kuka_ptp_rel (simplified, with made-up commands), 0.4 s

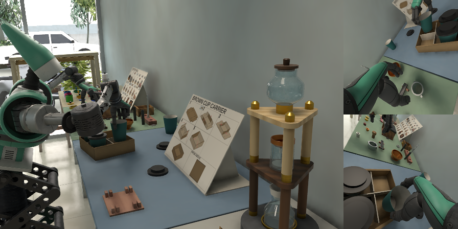R joints 112 53 -82 124 90 -62 16, 469 -44 130, 0 0 -100, 54 84 0, 67, tips 16 4 125, 24 86 126, 6 86 125, -10 43 56, -22 42 51. L joints -14 66 61 136 97 -87 -3, 390 320 150, -1 -1 -100, -84 55 0, 62, tips 15 -8 125, 24 -85 125, 7 -85 125, -10 -40 66, -22 -39 59. Torso joints 114. Base. Camera 189 -1542 557, 33 91 -25, 94 -35 -4

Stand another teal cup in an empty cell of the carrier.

R: PTP_REL {A1 -3.27, A2 0.68, A3 -3.68, A4 1.30, A5 -5.50, A6 4.10, A7 0.77}
R: GRIP(52.6)
L: GRIP(62.1)
